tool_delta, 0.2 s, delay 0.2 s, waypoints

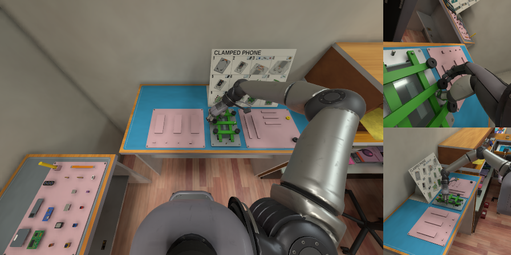R 120 545 369, 0 100 1, -94 1 -35, 30, tips 12 18 105, 20 60 105, 5 61 105, -8 34 55. Base. Head 0 59. Camera 603, 0 86 51, 100 0 0

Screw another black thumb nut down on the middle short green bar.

R501502499499500434497t500503500i500498500m500498500r500500499 B501499500 E497499
